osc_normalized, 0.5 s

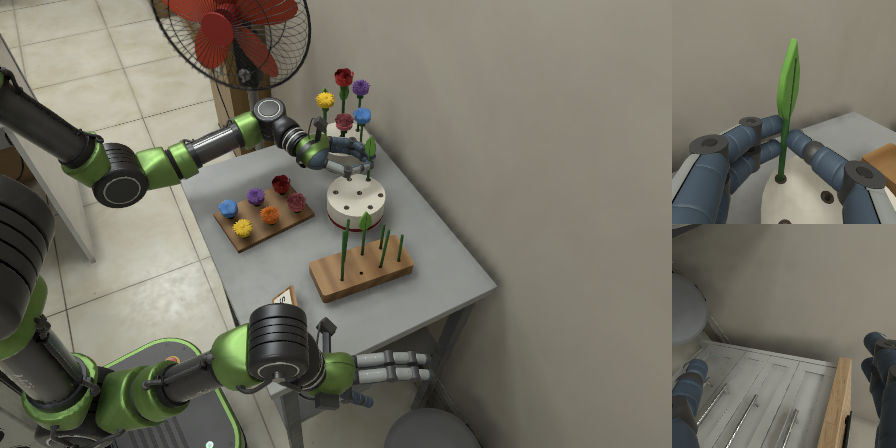R 447 -422 892, 76 -42 -49, 43 -24 87, 126, tips 0 -75 146, 12 74 147, -12 74 147. L 703 -2 894, 76 -63 -15, -64 -77 -2, 1, tips 0 10 145, 12 -9 147, -12 -9 147. Base. Camera 213 -594 1606, 36 52 -77, 83 -55 2

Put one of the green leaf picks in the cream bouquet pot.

[0.000, 0.000, 0.000, 0.000, 0.000, 0.000, -1.00, 0.000, 0.000, 0.000, 0.000, 0.000, 0.000, 0.000, 0.000, 0.000, 0.005, 0.003, -0.004, 0.001, 0.002, -0.172, 1.00, 0.000, 0.000, 0.000, 0.000, 0.000, 0.000, 0.000, 0.000, 0.000, 0.000, 0.000, 0.000]
